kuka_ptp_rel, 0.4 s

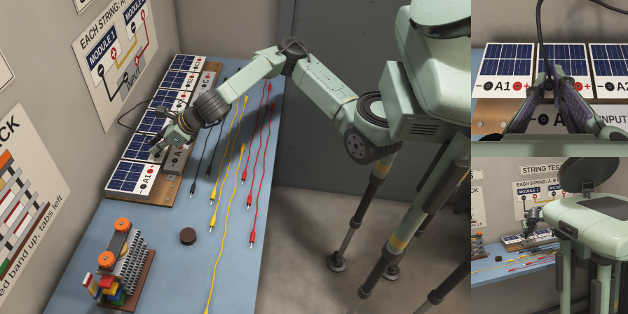R joints 57 99 -80 118 -119 76 70, 817 16 73, 71 -4 -71, -5 -100 0, 11. Torso joints 574. Camera 499 699 806, 8 -67 -74, -99 -12 -1

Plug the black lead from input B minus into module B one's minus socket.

PTP_REL {A1 -0.11, A2 -0.47, A3 -0.73, A4 0.12, A5 -0.81, A6 -0.25, A7 0.33}
GRIP(1.8)
